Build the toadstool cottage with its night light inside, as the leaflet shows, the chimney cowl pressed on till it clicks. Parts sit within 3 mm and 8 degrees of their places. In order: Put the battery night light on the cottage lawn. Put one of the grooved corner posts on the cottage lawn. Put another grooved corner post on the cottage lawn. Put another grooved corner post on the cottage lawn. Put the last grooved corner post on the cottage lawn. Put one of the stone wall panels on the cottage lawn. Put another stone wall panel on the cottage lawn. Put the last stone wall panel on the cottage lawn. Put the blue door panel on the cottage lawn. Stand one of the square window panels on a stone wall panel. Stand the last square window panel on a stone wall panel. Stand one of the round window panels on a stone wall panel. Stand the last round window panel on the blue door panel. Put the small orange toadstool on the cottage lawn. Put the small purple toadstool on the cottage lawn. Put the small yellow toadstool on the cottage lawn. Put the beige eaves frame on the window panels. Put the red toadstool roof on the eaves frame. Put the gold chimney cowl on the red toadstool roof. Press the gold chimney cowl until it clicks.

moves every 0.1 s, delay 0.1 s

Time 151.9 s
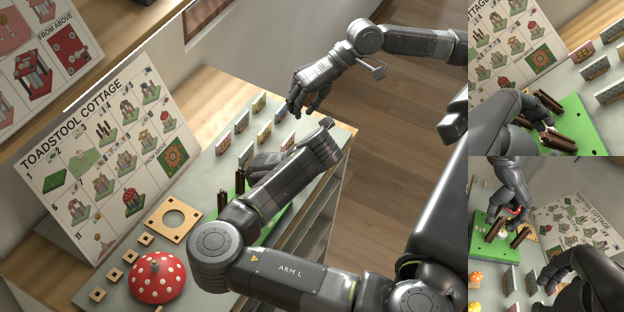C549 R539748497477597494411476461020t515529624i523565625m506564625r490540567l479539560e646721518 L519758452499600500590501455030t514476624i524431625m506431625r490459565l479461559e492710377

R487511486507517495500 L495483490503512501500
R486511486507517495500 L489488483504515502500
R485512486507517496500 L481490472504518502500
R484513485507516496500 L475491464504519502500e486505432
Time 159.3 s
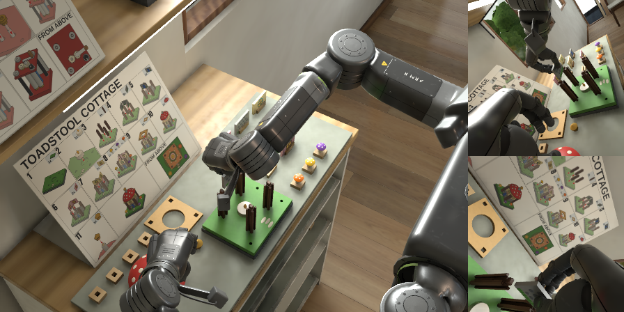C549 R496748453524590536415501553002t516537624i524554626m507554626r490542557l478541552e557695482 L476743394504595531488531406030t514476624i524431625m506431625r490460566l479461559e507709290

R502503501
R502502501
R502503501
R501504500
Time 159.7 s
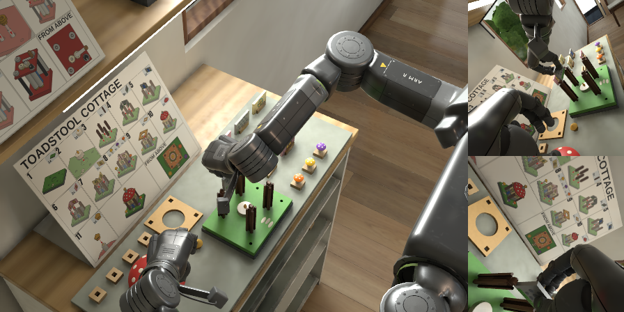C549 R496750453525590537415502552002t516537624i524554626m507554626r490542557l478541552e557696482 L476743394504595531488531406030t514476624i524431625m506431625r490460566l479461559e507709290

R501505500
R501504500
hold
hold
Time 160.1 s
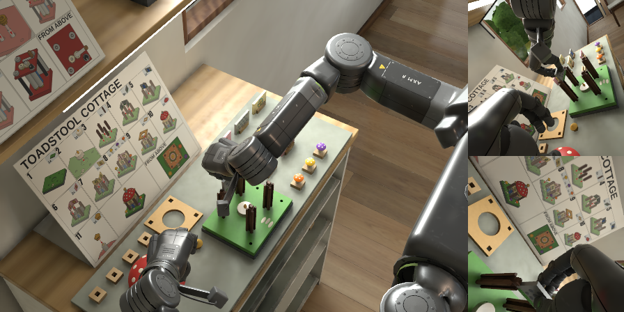C549 R496752453525590537415502552002t516537624i524554626m507554626r490542557l478541552e557697482 L476743394504595531488531406030t514476624i524431625m506431625r490460566l479461559e507709290

hold
R502507501
R502515501
R502521500
R501521500
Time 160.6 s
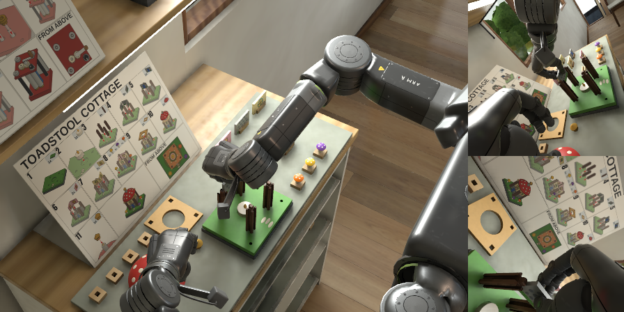C549 R496756453525590537415502553002t516537624i524554626m507554626r490542557l478541552e557700482 L476743394504595531488531406030t514476624i524431625m506431625r490460566l479461559e507709290

R501521500
R502521500
R502520500e498508497
R502519500
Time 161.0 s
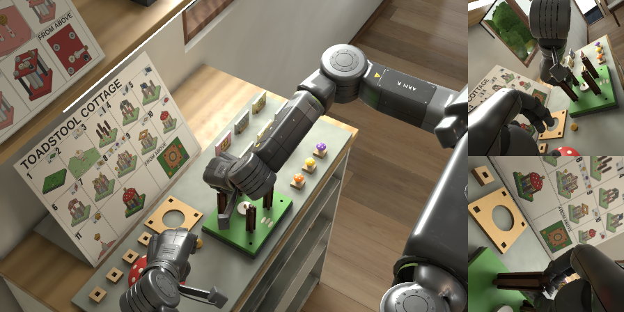C549 R496764453525590537415502553002t516537624i524554626m507554626r490542557l478541552e556704482 L476743394504595531488531406030t514476624i524431625m506431625r490460566l479461559e507709290

R501513500t502508498
R501509500
R501503500
hold
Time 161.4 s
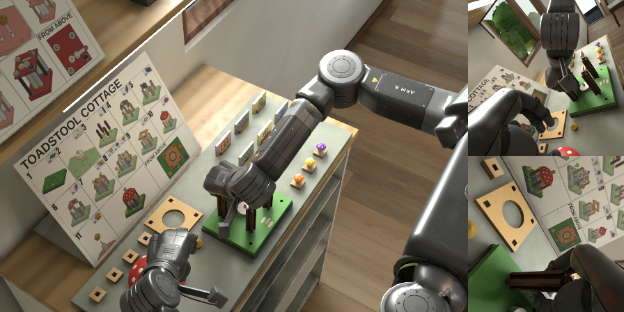C549 R496771453525590537415502553002t516537624i524554626m507554626r490542557l478541552e556707481 L476743394504595531488531406030t514476624i524431625m506431625r490460566l479461559e507709290

hold
Rt501504499i499498499m500498499
Rt500499500i500499500m500499500
Ri500501500m500501500
Rt500498500i500502500m500502500
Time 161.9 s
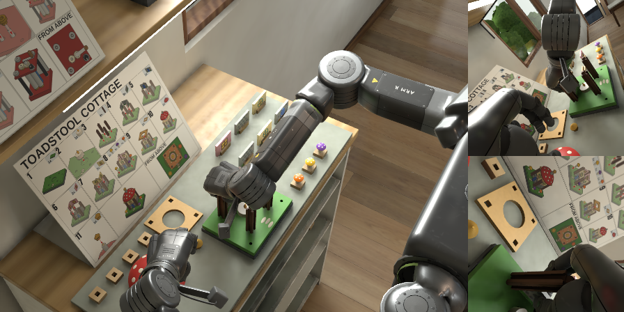C549 R496771453525590537415502552004t516536625i524555626m507554626r490542557l478541552e556707481 L476743394504595531488531406030t514476624i524431625m506431625r490460566l479461559e507709290

Rt500498500i500503500m500503500
Rt500497500i500503500m500503500
Rt500493500i500509500m500509500r500498502l500500502
Rt500495500r500499504
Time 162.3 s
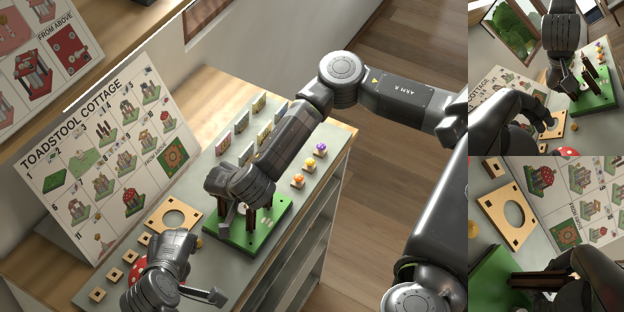C549 R496771453525590537415502552010t516533625i524558626m507558626r490542557l478541552e556707481 L476743394504595531488531406030t514476624i524431625m506431625r490460566l479461559e507709290

Ri499505500l501498504
Rt499499500m499502500r500500502l500499503
Rr500500502l500500503
Rr500500502l500500502
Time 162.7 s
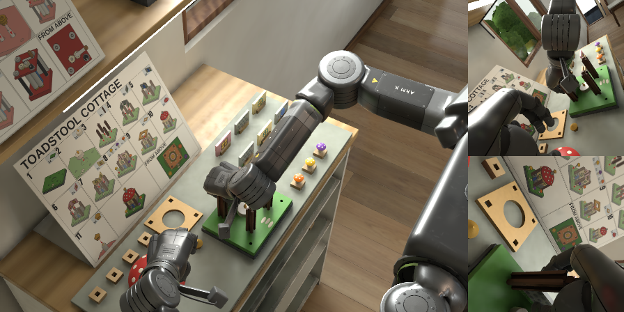C549 R496771453525590537415502552021t515529625i524565626m506565626r490541561l478540556e556707481 L476743394504595531488531406030t514476624i524431625m506431625r490460566l479461559e507709290

R501493500
R501483500r500500502l501500501
R501470501r500500502l501500501
R502459501r500500502
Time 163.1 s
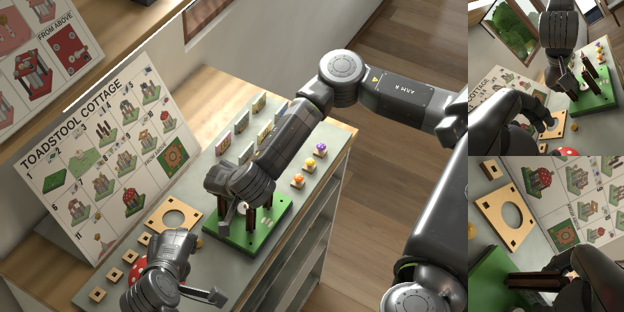C549 R496768453525590536415502552021t515529625i523564626m506565626r490541563l478540558e556706481 L476743394504595531488531406030t514476624i524431625m506431625r490460566l479461559e507709290

R500457506
R496466514r500499501l500499501e505481505
R491483527r500499501e507489509
R486499538500501501500e508498512 Le501497499
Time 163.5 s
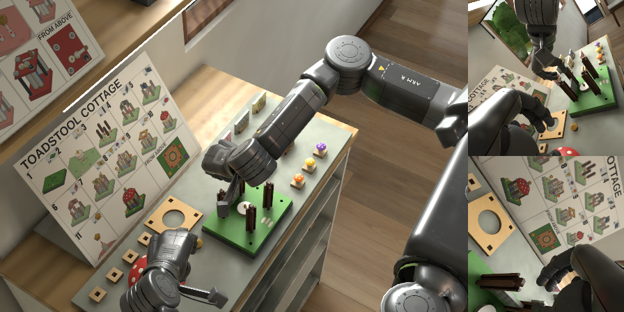C549 R495752456525590537415502552021t515529625i523564626m506565626r490540565l479539559e559697484 L476743393504595531488531406030t514476624i524431625m506431625r490460566l479461559e507709290

R488512547e512505517
R496517549
R510520548500500501500
R524518542500500502500
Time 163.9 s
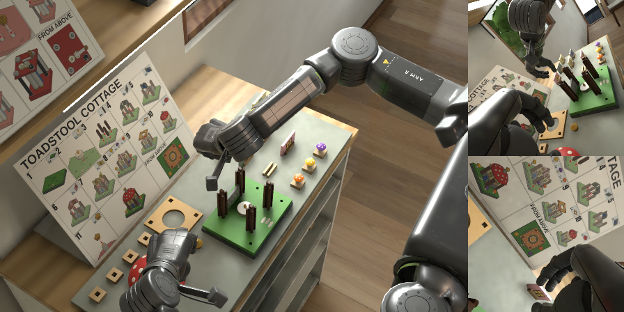C549 R491757475525590536415502553021t515529625i523564626m506565626r490540566l478539560e565700493 L476743394504595531488531406030t514476624i524431625m506431625r490460566l479461559e507708290

R533519536
R535521531500501501500
R528524522499501501500e524509520
R518526513e514509511
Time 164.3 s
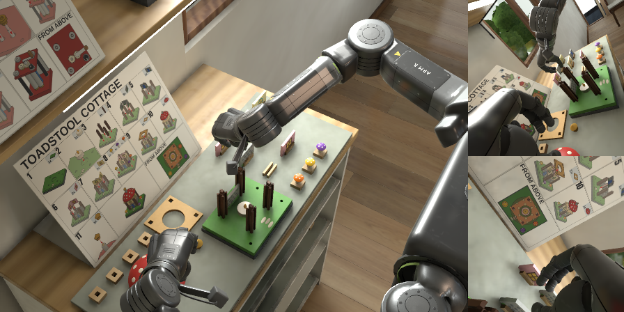C549 R503766489523590536416500554021t515529625i523564626m506565626r490540566l478539560e577704505 L477743394504595531488531406030t514476624i524431625m506431625r490460566l479461559e507708289

R509526505500500500500
R504523502
R501516500
R501507501
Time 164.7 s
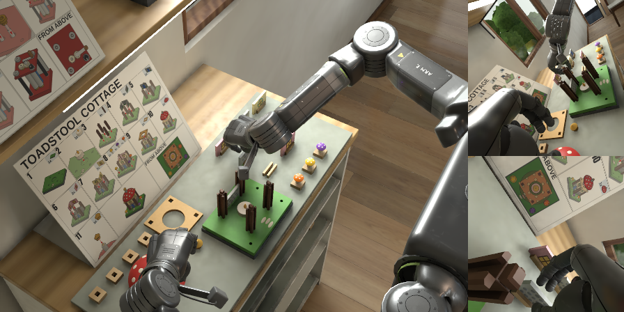C549 R506775492523591536416500554021t515529625i523564626m506565626r490540566l478539560e578708506 L476743393504595531488531406030t514476624i524431625m506431625r490460566l479461559e507708289

hold
hold
hold
R501499500t500506500i500494500m500494500
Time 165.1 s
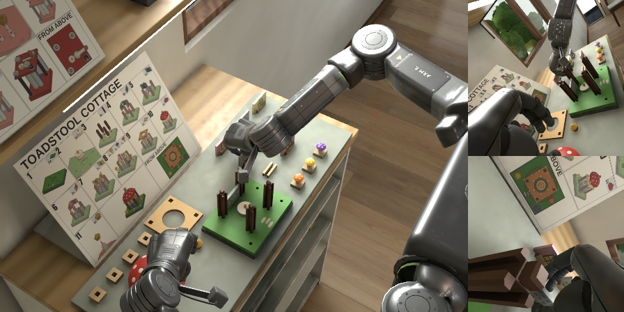C549 R506777492523591536416500554021t515529625i523564626m506565626r490540566l478539560e578709505 L476743394504595531488531406030t514476624i524431625m506431625r490460566l479461559e507708289

hold
Rt500506500i500494500m500494500
Rt500506500i500494500m500494500
Rt500505500i500494500m500494500
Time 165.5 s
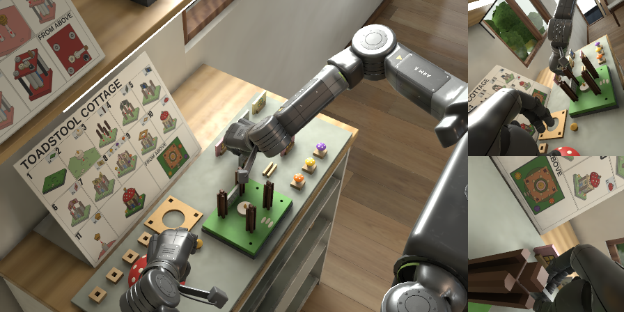C549 R506777492523591536416500554007t515535625i524557626m506558626r490540566l478539560e578709505 L476743394504595531488531406030t514476624i524431625m506431625r490460566l479461559e507708289

Rt500505499i500493499m500494499
Rt500503499i500497499m500498499
Rt501507497i499496498m500498498r500500499l501500499
Rt501509497m500497498r500500497l501500497
